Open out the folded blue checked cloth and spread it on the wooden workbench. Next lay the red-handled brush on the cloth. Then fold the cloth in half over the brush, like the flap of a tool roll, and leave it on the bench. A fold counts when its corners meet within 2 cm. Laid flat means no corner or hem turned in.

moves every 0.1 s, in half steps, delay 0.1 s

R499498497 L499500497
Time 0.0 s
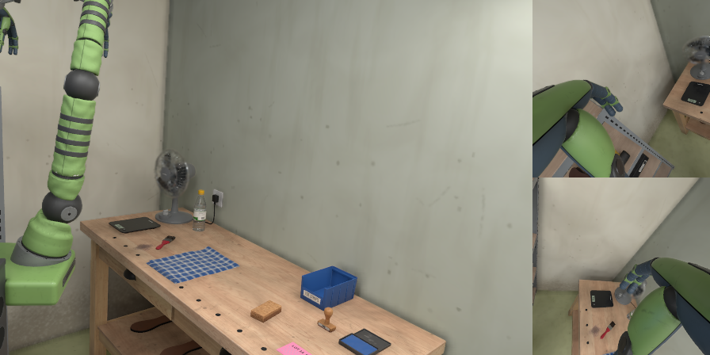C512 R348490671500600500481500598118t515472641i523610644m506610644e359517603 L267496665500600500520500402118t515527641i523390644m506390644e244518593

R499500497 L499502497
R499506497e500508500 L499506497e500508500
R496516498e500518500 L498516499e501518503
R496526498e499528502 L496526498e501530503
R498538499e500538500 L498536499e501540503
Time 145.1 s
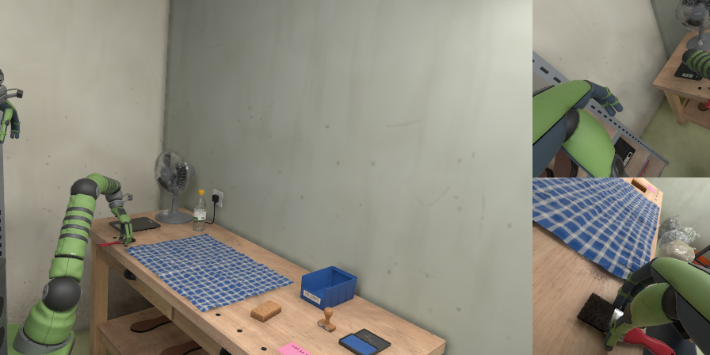C512 R351698747498600503568504427039t515514647i523569644m506568644e336621670 L267575665500600500520500402118t515527641i523390644m506390644e244597593

Rt500498500i500503500m500503500
Rt500497500i500503500m500503500
Rt500497500i500501500
hold
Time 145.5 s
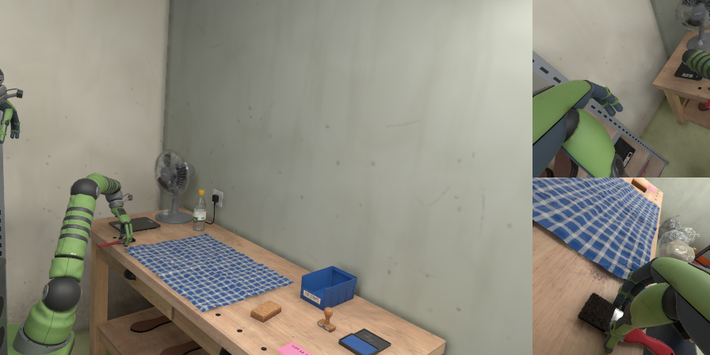C512 R351698747498600503568504427045t515512646i523572644m506571644e336621671 L267575665500600500520500402118t515527641i523390644m506390644e244597593

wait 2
R491496490499502502500
R476494474498502505500
R461492461495504507500
R453494453494504508500
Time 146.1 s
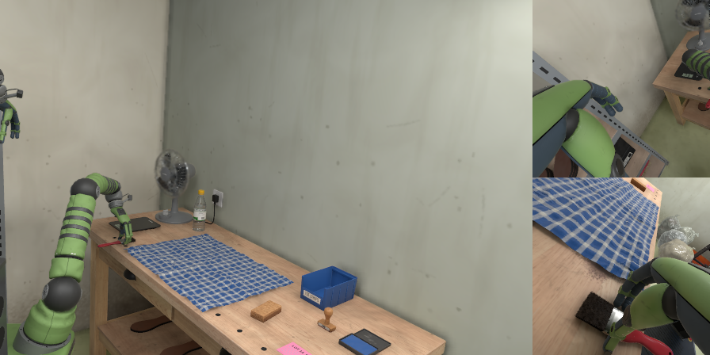C512 R349697745496600503567504426046t515510646i523572644m506572644e336619669 L267575665500600499520500402118t515527641i523390644m506390644e244597593

R450496450492504508500
R452498450495504507500
R460500458495502507500
R470508469496502505500
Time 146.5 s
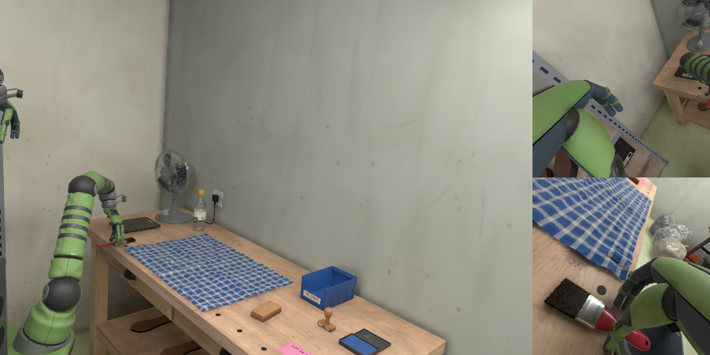C512 R341697737492600499565505424046t515510646i523572644m506572644e336616664 L267575665500600499520500402118t515527641i523390644m506390644e244597593

R484510482
hold
hold
R497504497
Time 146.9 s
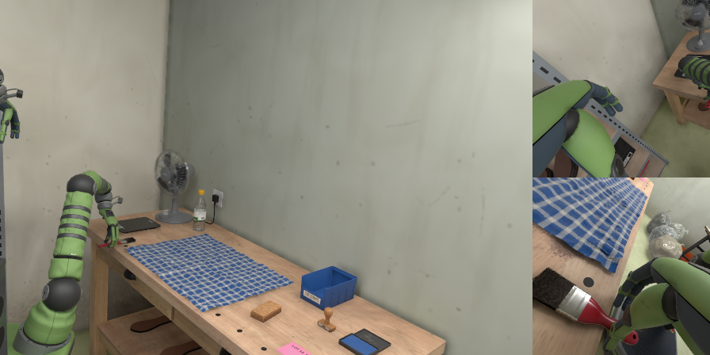C512 R338698734491600498565504424046t515510646i523571644m506572644e335616664 L267575665500600500520500402118t515527641i523390644m506390644e244597593

R499500497
hold
Rt500502500i500497500m500497500
Rt500504500i500495500m500494500
R498496499i500495500
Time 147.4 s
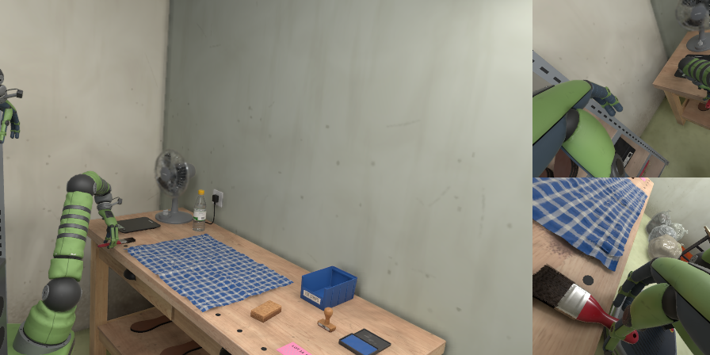C512 R338699734490600498565504424044t515511646i523570644m506570644e335616664 L267575665500600500520500402118t515527641i523390644m506390644e244597593

Rt500504500i500495500m500494500
Rt500504500i500495500m500494500
Rt500505500i500495500m500494500
R501498498t500505500i500495500m500494500
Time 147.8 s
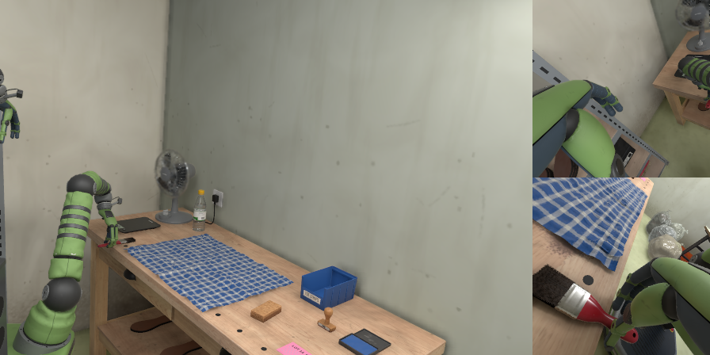C512 R338698734490600498565505424031t515517647i523563644m506562644e335616664 L267575665500600500520500402118t515527641i523390644m506390644e244597593

Rt500505500i500495500m500494500
Rt500505500i500495500m500494500
Rt500505500i500495500m500494500
Rt500499500i500495500m500500499
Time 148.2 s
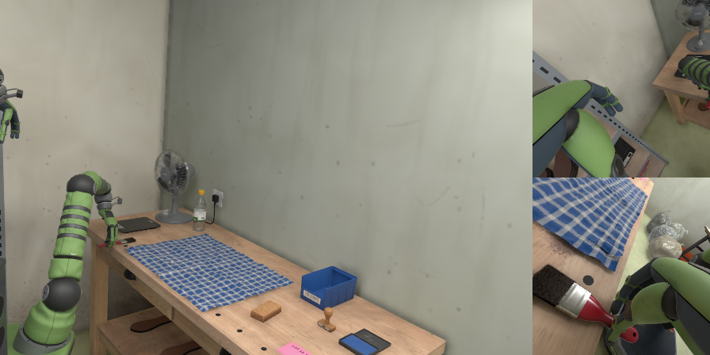C512 R338698734490600498565504424020t515522647i523557644m506556645e335616664 L267575665500600500520500402118t515527641i523390644m506390644e244597593

R499498497t500499500i500495500
Rt500504500i500498499m500496498
Rt500512501i499496498m500494499
Rt501517500i498494496m500493498
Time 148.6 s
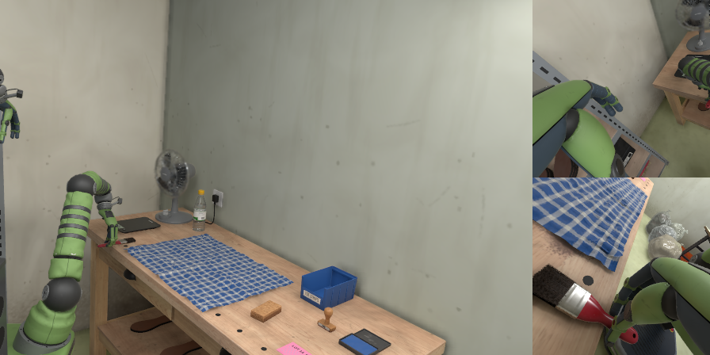C512 R338698734490600498565504424018t515521647i523554644m506555644e335616664 L267575665500600500520500402118t515527641i523390644m506390644e244597593

Rt501517500i498493497
hold
Rm499494497
hold
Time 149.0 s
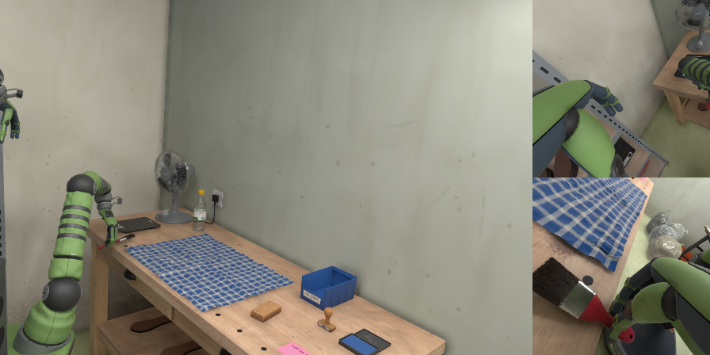C512 R338698734490600498565505424013t515525647i522552643m507554644e335616664 L267575665500600500520500402118t515527641i523390644m506390644e244597593

hold
hold
hold
hold
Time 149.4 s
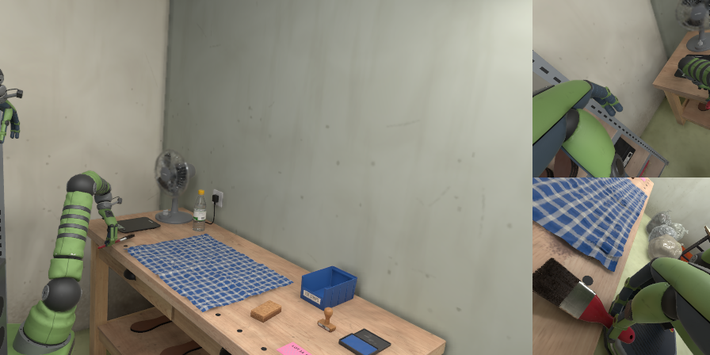C512 R338698734490600498565505424013t514525647i522552643m506554644e335616664 L267575665500600500520500402118t515527641i523390644m506390644e244597593

hold
hold
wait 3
Rt501507500i500498499m500497499
Rt500499500i500499500m500499500
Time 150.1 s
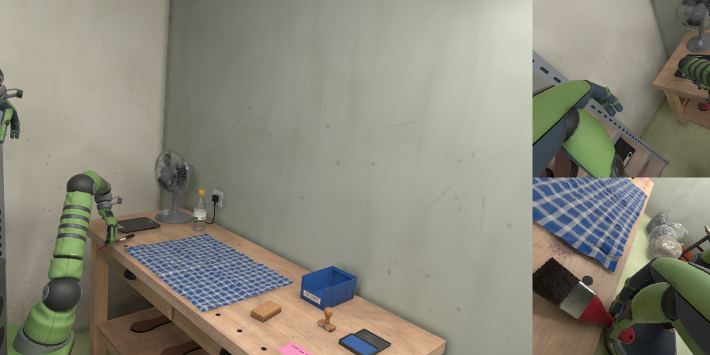C512 R338698734490600498565505424013t514525647i522552643m506554644e336616664 L267575665500600500520500402118t515527641i523390644m506390644e244597593

Ri500501500m500501500
Rt500499500i500502500m500502500
Rt500499500i500503500m500503500
Rt500497500i500503500m500503500
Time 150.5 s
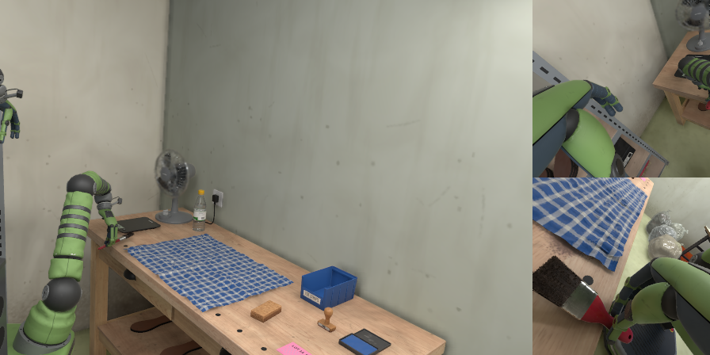C512 R338698734490600498565505424018t514522647i522555643m506556644e335616664 L267575665500600500520500402118t515527641i523390644m506390644e244597593

Rt501495500i500506500m500507500
Rt501494500i500506501m500507500
Rt501498500i501505501m500504500
Rt500501500
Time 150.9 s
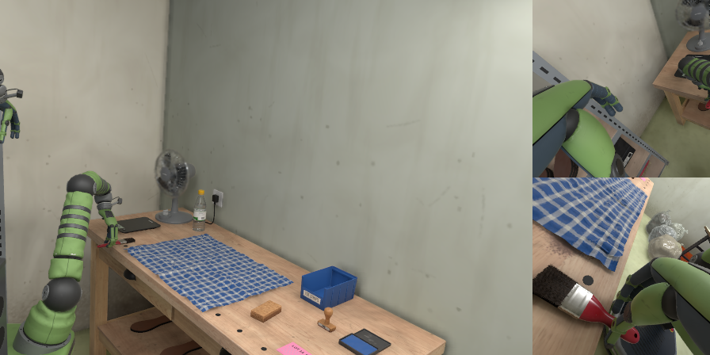C512 R338698734490600498565504424030t515517647i523561644m506563644e335616664 L267575665500600500520500402118t515527641i523390644m506390644e244597593

R501498498504500502500
R502500496507502505500t500502500
R502504496508502508500
R500506496
R499506497503500503500i500501500
